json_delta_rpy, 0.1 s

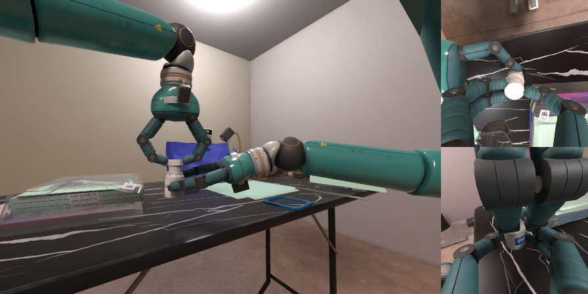R 490 -178 70, 40 89 -24, 91 -41 -1, 28, tips 0 -22 144, 12 23 146, -12 22 146. L 492 -174 105, 0 0 -100, 24 97 0, 22, tips 0 21 130, 12 -18 130, -12 -18 131. Camera 158 -50 127, 83 -56 4, -56 -83 0

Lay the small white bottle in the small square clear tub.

{"right": {"grip": 0.10}, "left": {"position": {"x": 0.2, "y": 0.2, "z": -1.0}, "grip": 0.05}}
